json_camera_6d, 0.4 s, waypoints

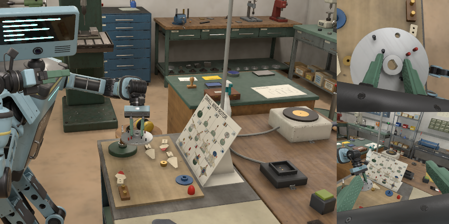R -348 -112 1247, 78 -16 61, 60 -11 -79, 110. L -138 94 1730, 1 98 -19, -100 -1 -7, 34. Base. Camera 933, 3 -92 -38
{"right": {"position": [-0.348, -0.112, 1.247], "rotation": [-0.191, -0.982, -0.011, 0.599, -0.108, -0.794], "gripper": 0.110}, "left": {"position": [-0.138, 0.094, 1.730], "rotation": [0.066, -0.190, -0.980, -0.998, -0.006, -0.066], "gripper": 0.034}, "base": [0.000, 0.000, 0.000]}

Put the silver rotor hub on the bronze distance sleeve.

{"right": {"position": [-0.348, -0.112, 1.248], "rotation": [-0.190, -0.982, -0.010, 0.598, -0.108, -0.794], "gripper": 0.110}, "left": {"position": [-0.200, 0.032, 1.827], "rotation": [-0.342, -0.244, -0.907, -0.900, -0.191, 0.391], "gripper": 0.000}, "base": [0.000, 0.000, 0.000]}
